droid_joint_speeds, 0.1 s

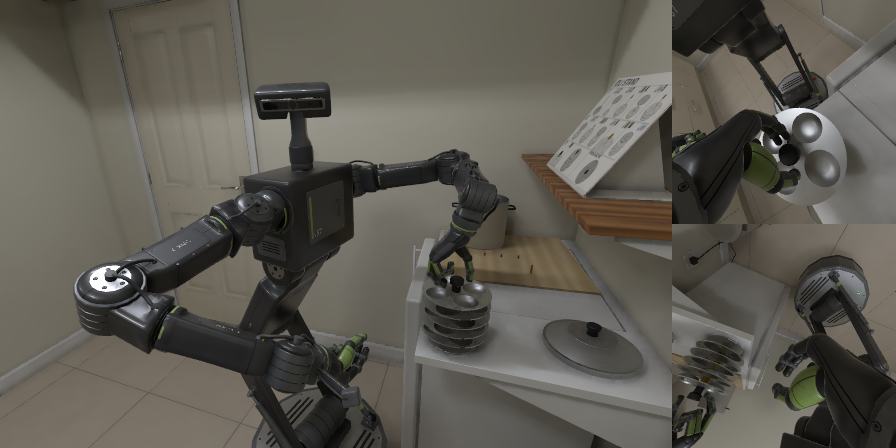R joints 52 85 -77 115 -41 55 -85, 331 -209 974, 4 100 5, -12 6 -99, 17, tips 15 31 124, 23 63 125, 6 63 125, -10 40 66, -21 39 60. L joints 99 21 -95 89 115 -93 -101, 439 62 1031, 34 9 -94, 92 17 35, 46, tips 16 -17 124, 24 -77 125, 6 -77 125, -10 -40 66, -22 -39 60. Torso joints 450. Base. Camera 636 -701 1450, -55 76 -34, 82 57 -4

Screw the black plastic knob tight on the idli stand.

[0.00, 0.00, 0.00, 0.00, 0.00, 0.00, -0.01, 0.83, 0.000, 0.000, 0.000, 0.000, 0.000, 0.000, 0.000, 0.000, 0.000, 0.000, 0.000, 0.000, 0.000, 0.000, 0.000, 0.10, 0.20, -0.14, 0.16, -0.01, 0.67, 1.96, 0.52, 0.000, 0.000, 0.000, 0.000, 0.000, 0.000, 0.000, 0.000, 0.000, 0.000, 0.000, 0.000, 0.000, 0.000, 0.000, 0.002, 0.000, 0.000, 0.00]
